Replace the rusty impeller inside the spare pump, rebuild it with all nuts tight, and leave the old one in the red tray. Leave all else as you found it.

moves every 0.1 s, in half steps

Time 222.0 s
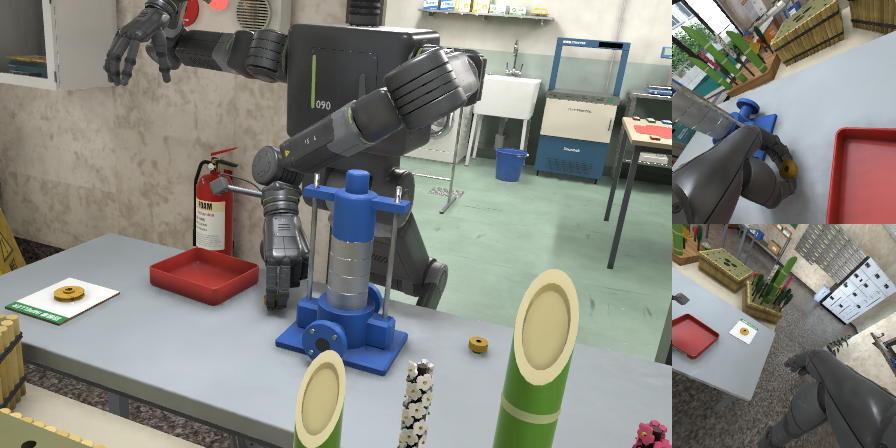C519 R408534559500600500450500413096t515488623i521606624m504606625r487607622l472604602e398522646 L485611476500600500475500597018t515470624i524436625m507439625r490457556l478458551e537521469

Lt502482494i499513496
Lt501491498i499506499m500503499
Lt500501500i499500500m500499500
Li499499500
Lt500501500i500498500m500498500
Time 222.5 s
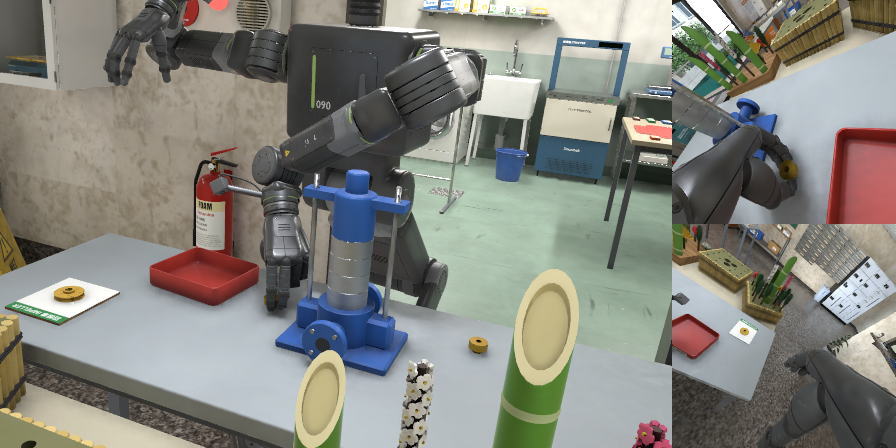C519 R408534559500600500450500413096t515488623i521606624m504606625r487607622l472604602e398522646 L485611476500600500475500597020t515472624i524435626m507438625r490457556l478458551e537521469

Lt500501500i500498500m500498500
Lt500503500i500497500m500496500
L502498499t500509500i500491500m500490500r500501504l500500502
Lt500510500i500489500m500488500l500501503
Lm500490500r500503504l500501505
Lt501504500r500501505l501502505
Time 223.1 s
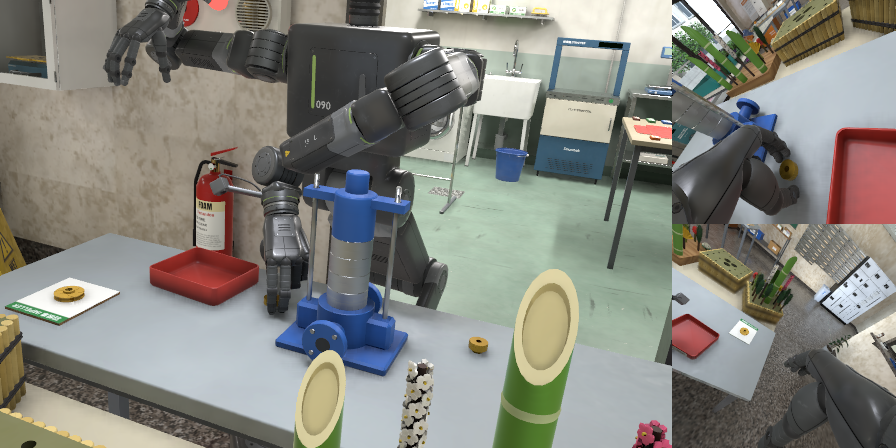C519 R408534559500600500450500413096t515488623i521606624m504606625r487607622l472604602e398522646 L486611476500600500475500597043t514482624i524423626m507425625r490459560l478459554e537521469

Lr500501505l500501503
hold
L502486499l500500502
L502468499r500500502l501501502
L502438499
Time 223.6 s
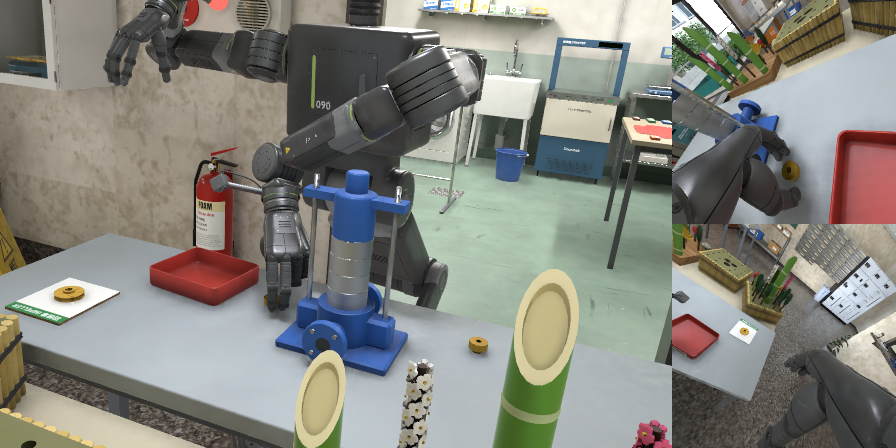C519 R408534559500600500450500413096t515488623i521606624m504606625r487607622l472604602e398522646 L486609475500600500475500597046t515483624i524422626m507423625r490460565l478461559e538520468

L503410501r500500501e519440498
L502388499e521426502
L502382499e526422504
Re501502502 L502380499e527428508
L502378499e528430509
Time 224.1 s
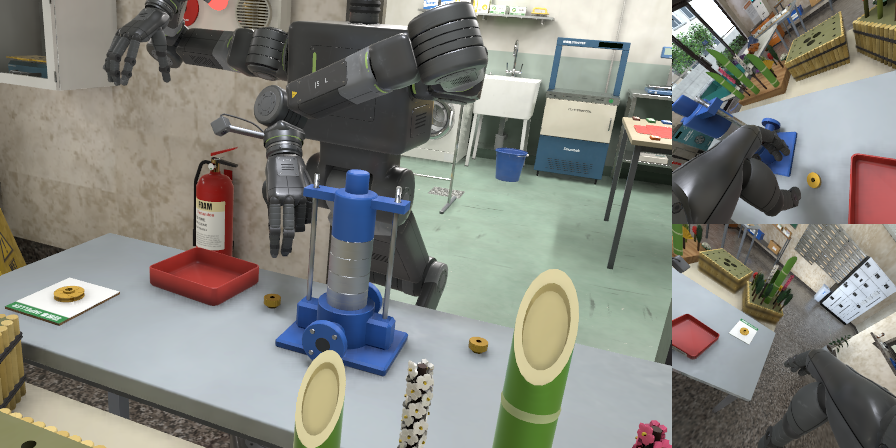C519 R408534559500600500450500413096t515488623i521606624m504606625r487607622l472604602e398521647 L486583475500600500475500597046t515484624i524422626m507423625r490460566l479461559e544503469

L502380499e529436511
L505376496500502500500e535430515
L514382487
L527386477500502500500
L544400461
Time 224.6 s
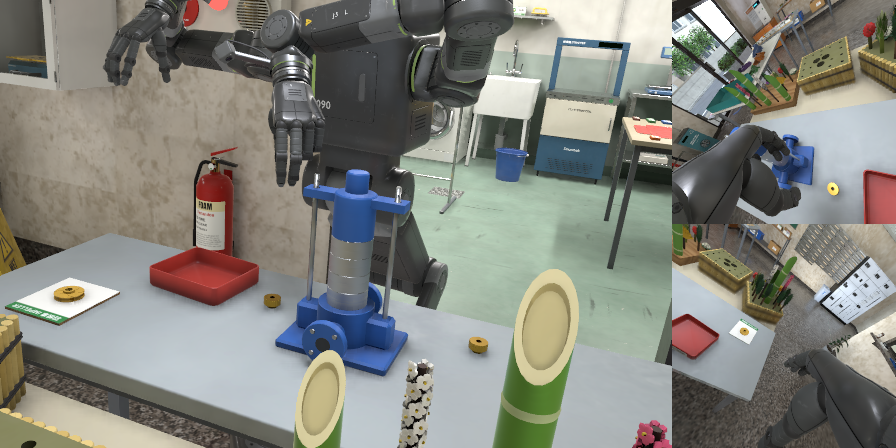C519 R408534559500600500450500413096t515488623i521606624m504606625r487607622l472604602e398521647 L488554474500600500476500597046t515484624i524422626m507423625r490460566l479461559e554488472

L561416445500502500500
L574440430
L582464422500502500500e604504507
L584484419500502500500e602516507
L583500422e594524509
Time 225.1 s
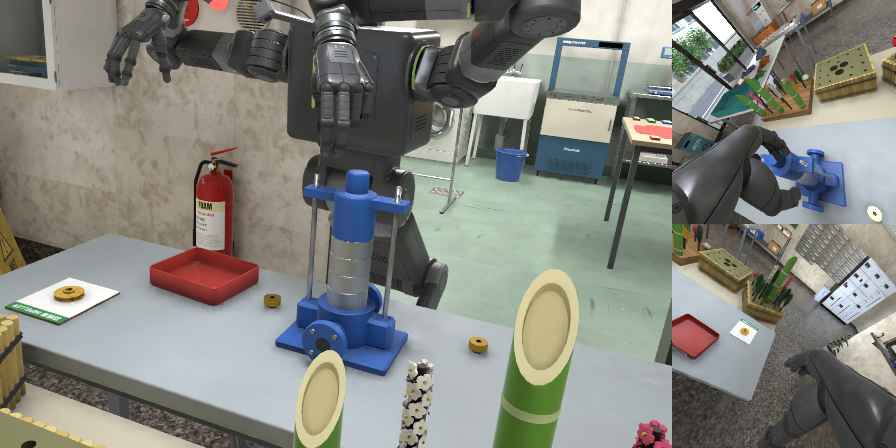C519 R408534559500600500450500413096t515488623i521606624m504606625r487607622l472604602e398522647 L505541457500600500478500598046t515484624i524422626m507423625r490460566l479461559e578487473

L566520438
L542542462
L519552483
L505546496
L499532498
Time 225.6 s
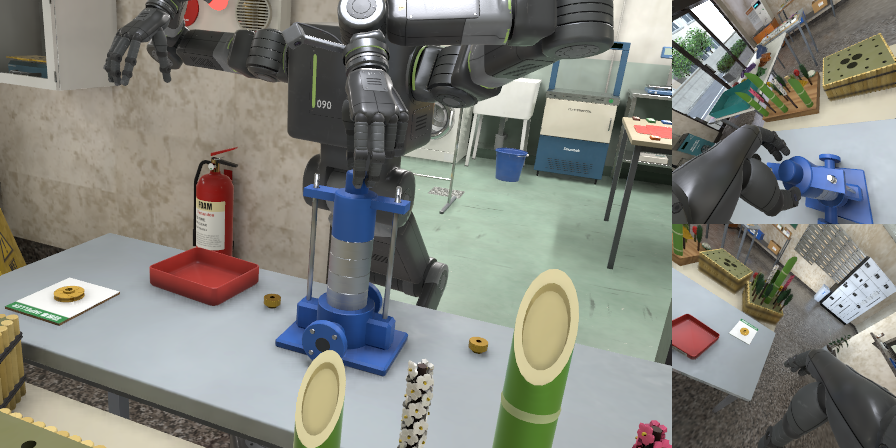C519 R408534559500600500450500413096t515488623i521606624m504606625r487607622l472604602e398521647 L515549448500600500478500598046t515484624i524422626m507423625r490460566l479461559e588494473

L500516500
hold
hold
hold
Lt500497500i500504499m500503500
Lt500491500i500510499m500508500
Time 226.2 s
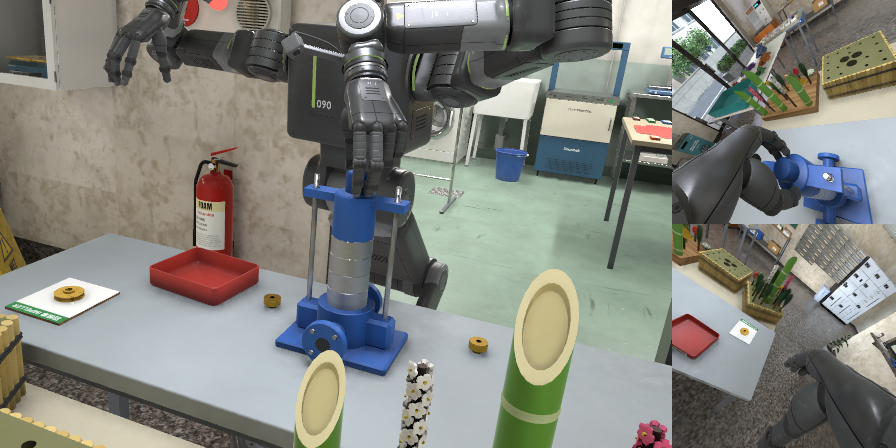C519 R408534559500600500450500413096t515488623i521606624m504606625r487607622l472604602e398521647 L514552449500600500478500598043t515482624i524424625m507424625r490460566l479461559e588495473

Lt500488500i500512500m500511500
Lt500489500i500511500m500511500
Lt500498500i500501500m500501500
Lt501487496i499505498m499505498r500500498l500499499
Lt502474490i498511496m499511495r500500497l501500497
L500500500500502500500t503468487i498515495m499515494
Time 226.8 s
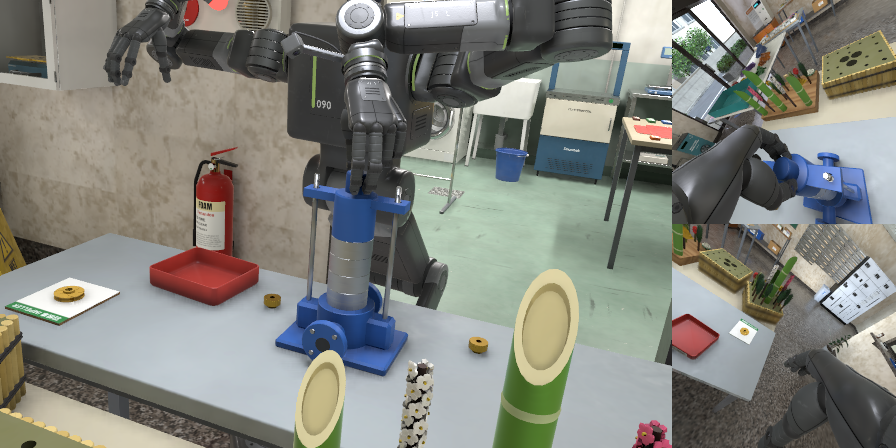C519 R408534559500600500450500413096t515488623i521606624m504606625r487607622l472604602e398521647 L514552449500600500478500598024t515472624i523433625m506433625r490460564l479461558e588495473

L502498499i498515495r500500497l501499497
Lt504469488i498518495m500517494r500500497l501499498
Ll500500498
Lr500500497l500500498
L502496499t503468487m499516493l500500498
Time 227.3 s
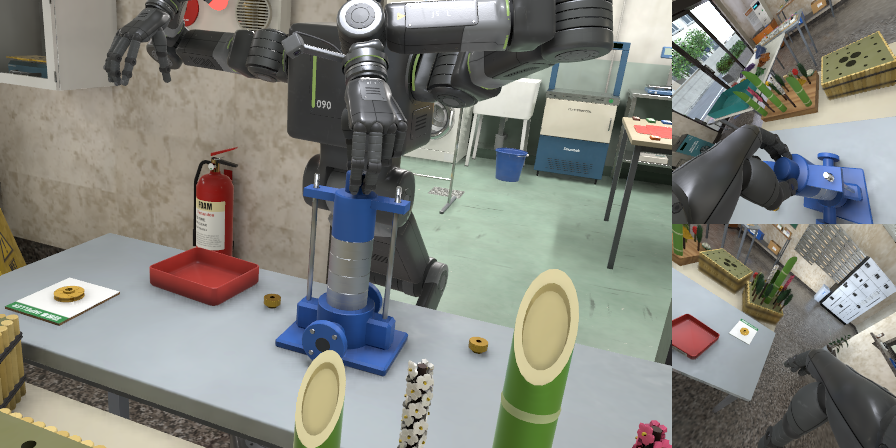C519 R408534559500600500450500413096t515488623i521606624m504606625r487607622l472604602e398521647 L515552449500600500479500598023t516472624i524434625m507434625r490460560l479460554e588495473

L500486500
L500474500r500499497l500499498
L499464498
L502460499
L500456500e500478509
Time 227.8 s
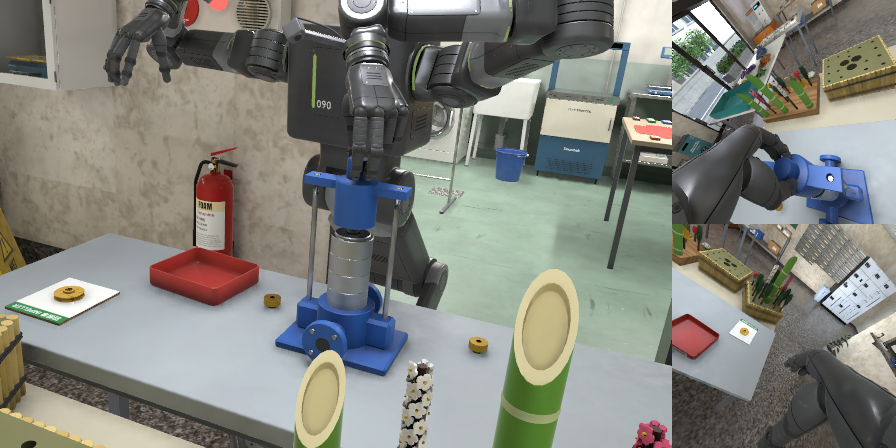C519 R408534559500600500450500413096t515488623i521606624m504606625r487607622l472604602e398521647 L514546448500600500479500598023t516472624i524434625m506434625r490459557l478459552e588493473

L500450500r500499499l500499499
L500436500
L509424496500502500500
L532424479500510500500r499498499
L561438460500520500500
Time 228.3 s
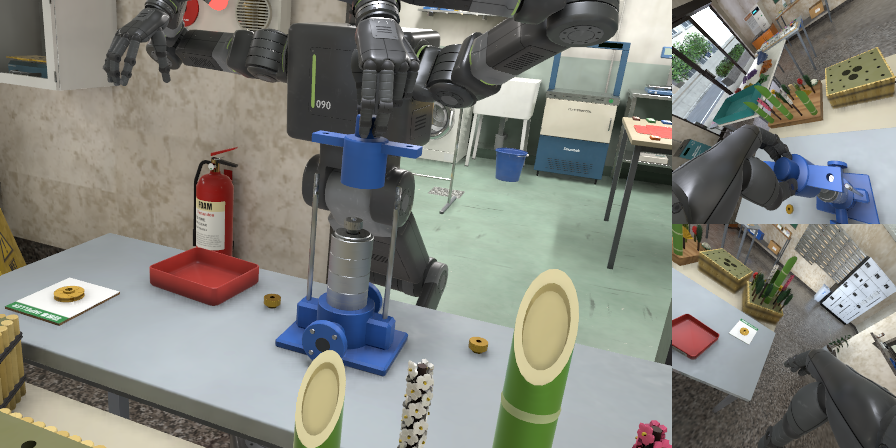C519 R408534559500600500450500413096t515488623i521606624m504606625r487607622l472604602e398521647 L518531446500600500483500599023t516472624i524434625m506434625r490458556l478458551e591488476

L585464445500528500500e590530530
L597484437500532500500e596544534
L601496436500534500500e593552537
L597500437500536500500e582556538
L593516439500538500500e573562537
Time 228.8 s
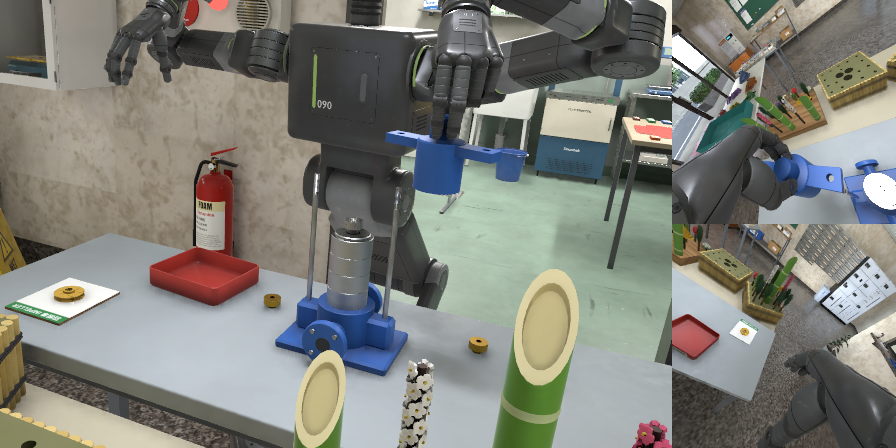C519 R409534559500600500450500413096t515488623i521606624m504606625r487607622l472604602e398521647 L541528431500600501511499599023t515472624i524434625m506434625r489457556l478458551e612499484

L582536444500542500500e562560536
L566566456498544501500e553556536
L543588470497544499500
L520606487499540498500
L505610498500534500500
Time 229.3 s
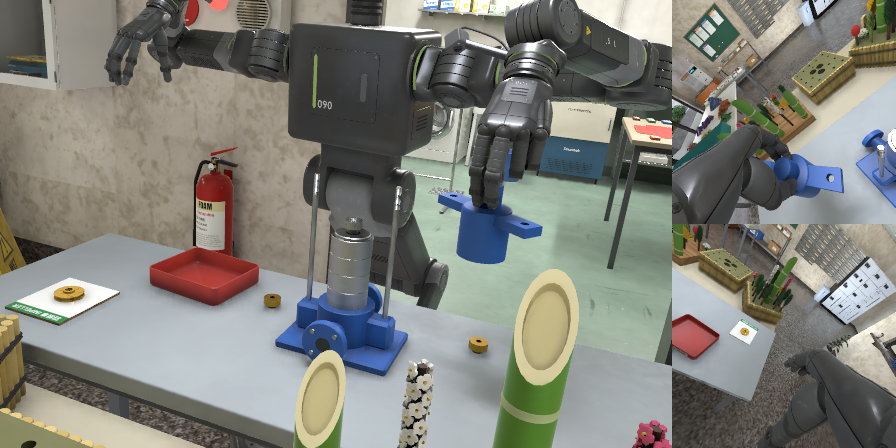C519 R409534559500600500450500413096t515488623i521606624m504606625r487607622l472604602e398521647 L553549423500600501544499590023t515472624i524434625m506434625r489457556l478458551e624512492

L498612501
L496612502498508501500
L496612502
L499610503
L501606502
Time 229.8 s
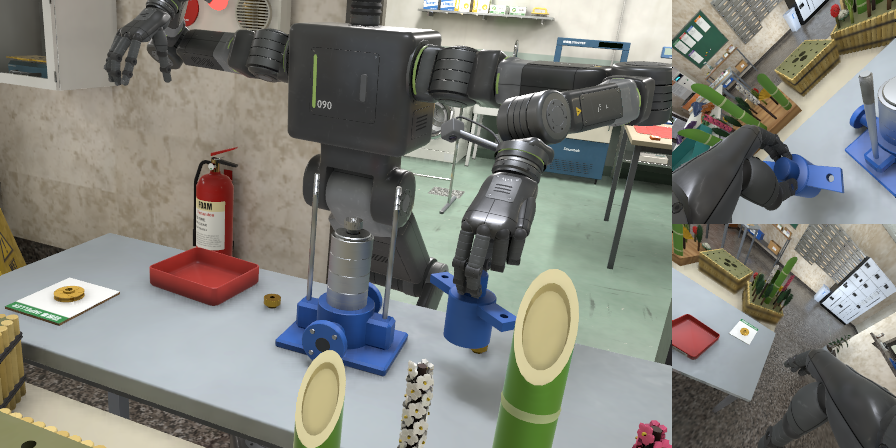C519 R409534559500600500450500413096t515488623i521606624m504606625r487607622l472604602e398521647 L553577423500600500550500587023t515472624i524434625m506434625r489457556l478458551e626518493

L498598501e489506485
L498580501e486502484
L498558501
L498536501
L498520501
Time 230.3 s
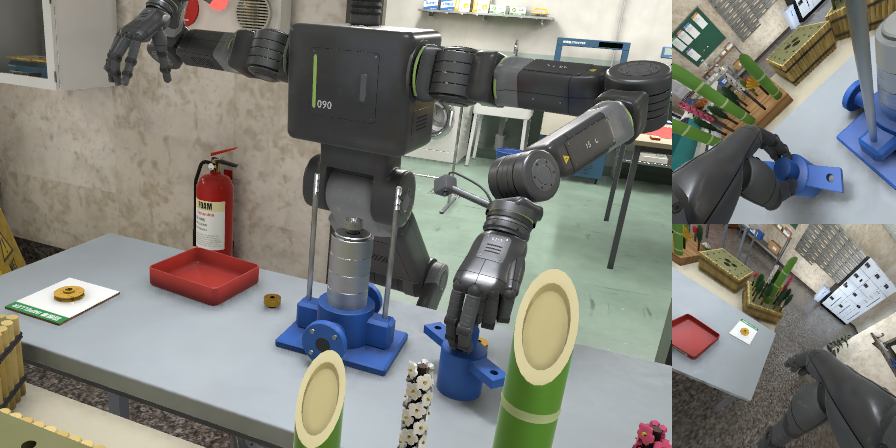C519 R409534559500600500450500413096t515488623i521606624m504606625r487607622l472604602e398521647 L553595423500600500550500587023t515472624i524434625m506434625r489457556l478458551e623520490

hold
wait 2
L500498500
Lt502470488i497516494m499515493
L500500500t501485496i499508498m500507497
Lt501500500i501500500m501500500
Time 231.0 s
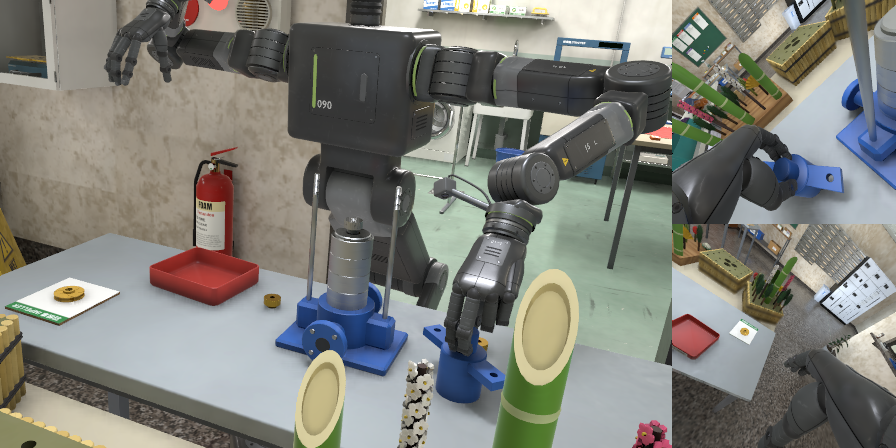C519 R409534559500600500450500413096t515488623i521606624m504606625r487607622l472604602e398521647 L553595423500600500550500587024t515473624i524434625m506433625r489457556l478458551e623520490

Lt500501500i501499500m501499500
Lt500501500i500498500m500498500
Lt500501500i499498500m500498500
Lt500502500i499497500m500497500
Lt500507500i500494500m500494500r500501502l500501501
Lt500506500i500496500m500495500r500502506l501502505
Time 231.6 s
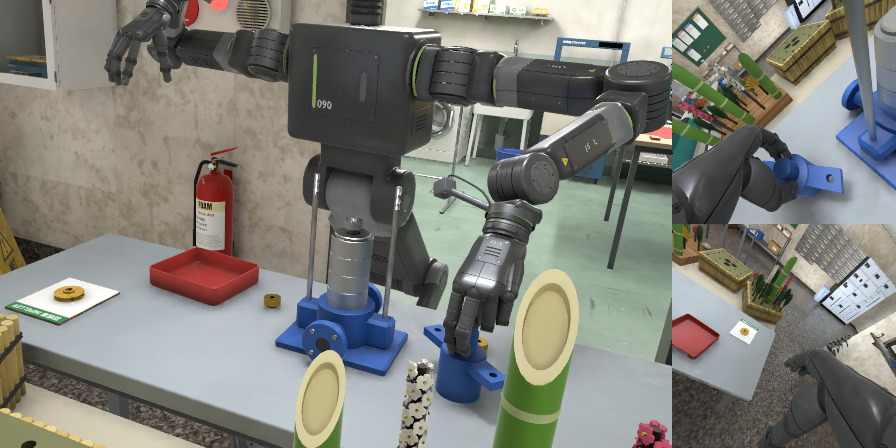C519 R409534559500600500450500413096t515488623i521606624m504606625r487607622l472604602e398521647 L553595423500600500550500587033t515477624i524429625m507429625r490457556l478458551e623520490

Lt500504500m500498500r500501504l500502504
Lr501502504l501502506
L497488499r501502504
L497470499t500499500l501500504
L499442498r500500502l501500502
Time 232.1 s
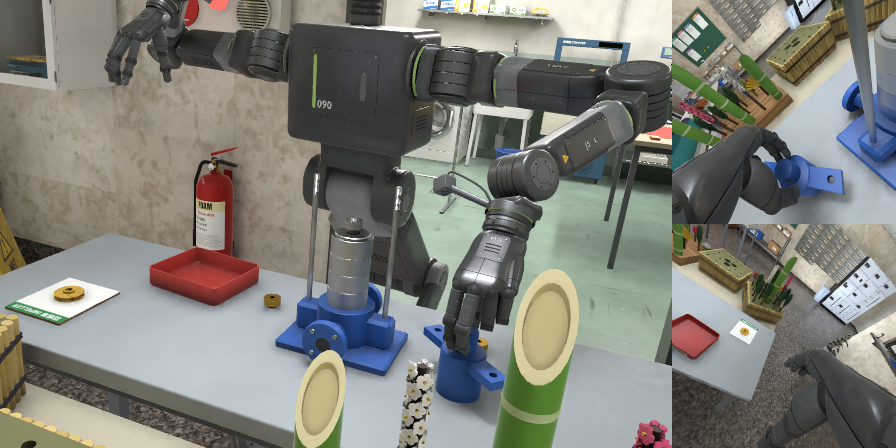C519 R409534559500600500450500413096t515488623i521606624m504606625r487607622l472604602e398521647 L553594423500600500550500587039t515481624i524427625m507427625r491460563l479461558e623520490

L500416500r500500502l500500501
L500398500499516498500
L498390501499542498500r500500502
L498394501498566496500r499499501
L495402502498582496500
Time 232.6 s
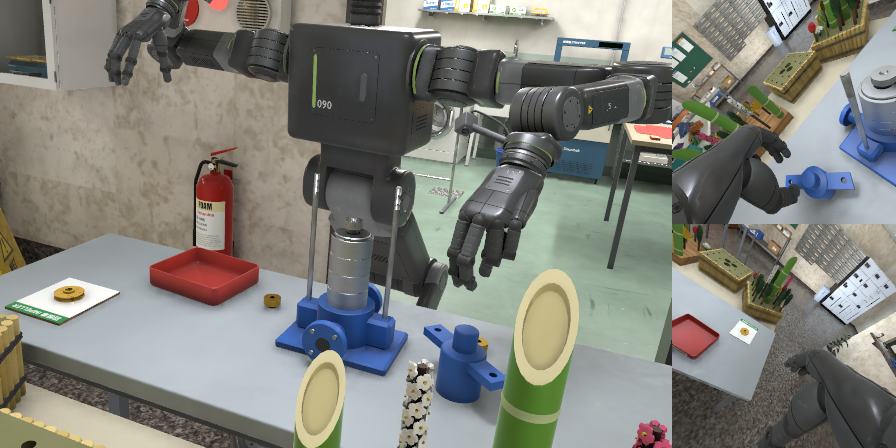C519 R409534559500600500450500413096t515488623i521606624m504606625r487607622l472604602e398521647 L553570423501600499568500573038t515480624i524427625m507427625r490460566l479461559e626518494

L489408505497592497500
L481412511495600498500e467470471
L472418517495602498500e456462460
L463426525493604499500e443460451
L453440532496606500500
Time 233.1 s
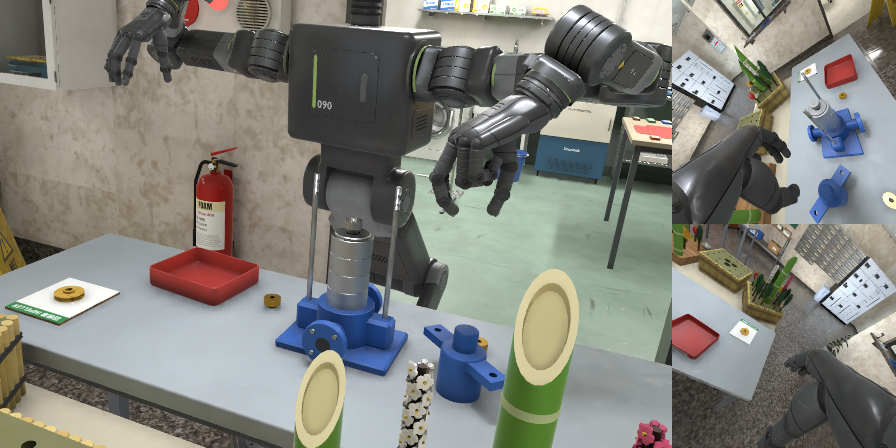C519 R409534559500600500450500413096t515488623i521606624m504606625r487607622l472604602e398522647 L548549426500600494600500500038t515480624i524427625m507427625r490460566l478461559e618511486

L445454538496606502500
L435464542496606502500
L427476548495606504500e413474451
L421486553495604504500
L414494558497602503500
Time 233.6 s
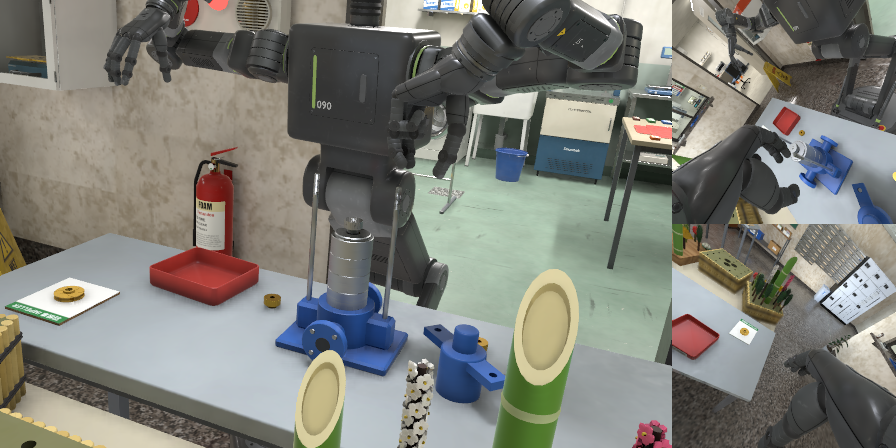C519 R408534559500600500450500413096t515488623i521606624m504606625r487607622l472604602e398522647 L532541437491599493562500422038t515480624i524427625m507427625r490460566l478461559e599504474

L414500558498602505500
L422512550498596505500e402494471
L440520537500586504500e411500478
L466526522499564503500e436506484
L486524508501542502500e464506494
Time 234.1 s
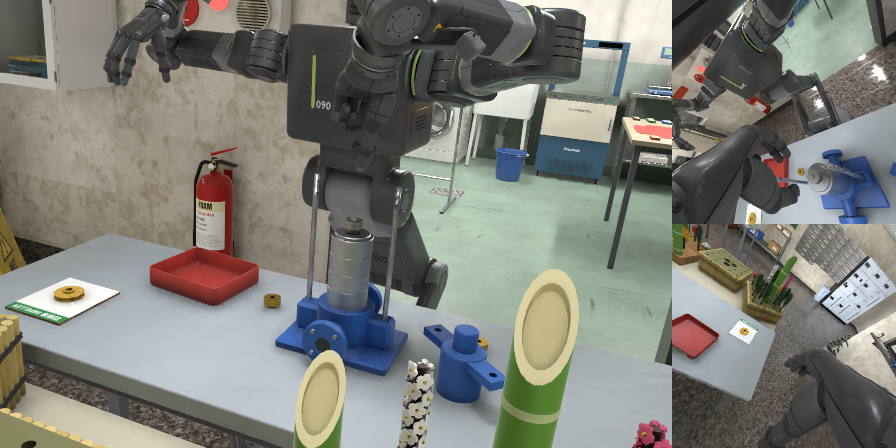C519 R408534559500600500450500413096t515488623i521606624m504606625r487607622l472604602e398522647 L515544448485599501492500400038t515480624i524427625m507427625r490460566l478461559e577504467

L501516502501520502500e485506496
Le497502499
hold
hold
L502506499500514500500t500499500i500502500m500501500
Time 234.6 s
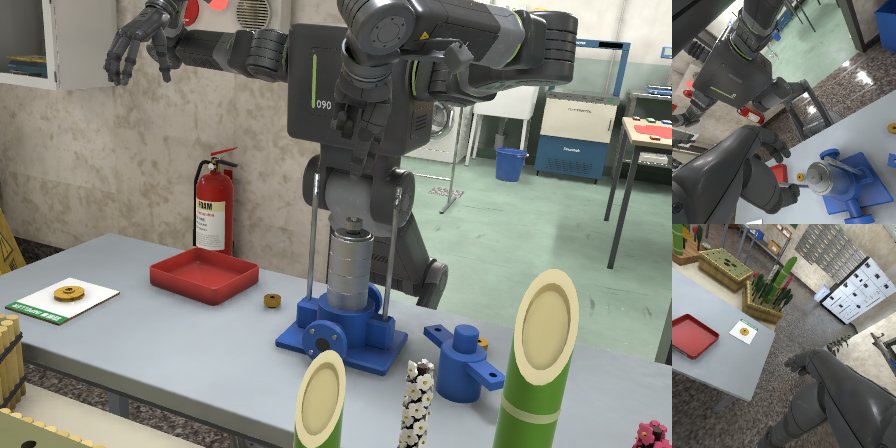C519 R408534559500600500450500413096t515488623i521606624m504606625r487607622l472604602e398521647 L515546449485599503483500401038t515480624i524427625m507427625r490460566l478461559e575505467

L502516499500530500500t500497500e479500498
L502530499500538500500t501486497i499507498m500507498r500500498l501500499e475498498
L501542497500534500500t500499500i500501500m500501500r501500500l501500500e477502497
L502552499500522500500t501488498i499507499m500506499r500500499l500500499e488512497
L502556499t499505501i501499501m500499501r500500501l500500501e497518497
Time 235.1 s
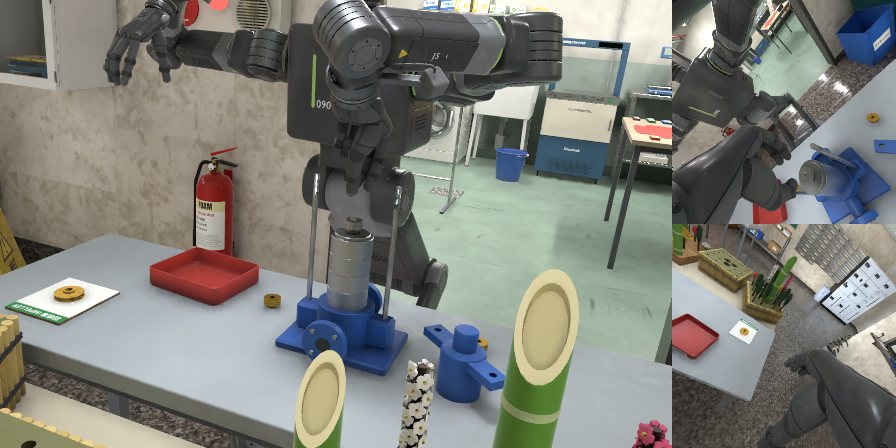C519 R408534559500600500450500413096t515488623i521606624m504606625r487607622l472604602e398521647 L515554448486599507459500409027t516473623i523431625m507431625r490460565l479461559e570506466

L502552499t500494499i500503500m500504500r500500499l500499500
L502548499t499507501i501497501m500498501r500500501l500500501
L503536501
L503526501
L502514499i500499500
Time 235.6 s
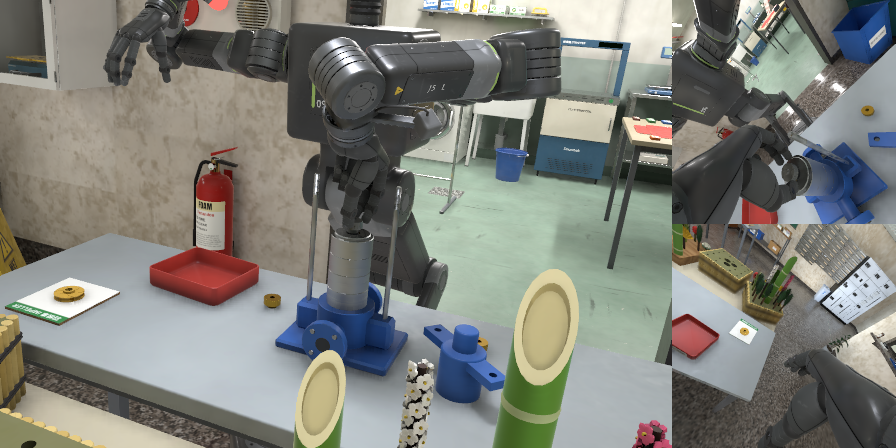C519 R408534559500600500450500413096t515488623i521606624m504606625r487607622l472604602e398521647 L515564448486599507459500409029t515475624i524431626m507431625r490460566l478461559e570510465

hold
hold
hold
Lt500495500i500506500m500506500
Lt500489500m500510500
Li500506500m500505500
